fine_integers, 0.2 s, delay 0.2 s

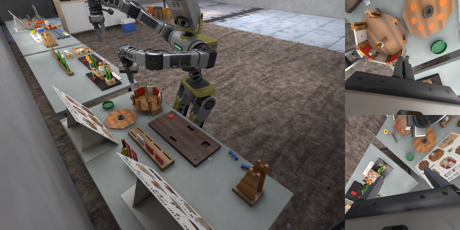R 510 -210 472, 0 0 -100, 34 94 0, 110. L 409 -81 214, -5 -9 -99, 88 -48 -1, 4. Base. Camera 623 1008 800, -33 -70 -63, -90 43 -1
50965,-21017,47209,-5472,-30916,-36,11000,40928,-8144,21355,26533,15824,-1441,385,0,0,0

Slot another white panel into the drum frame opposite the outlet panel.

50964,-20963,47216,-5473,-30916,-36,11000,40691,-8995,19207,26752,15203,-1543,0,-2,-4,0
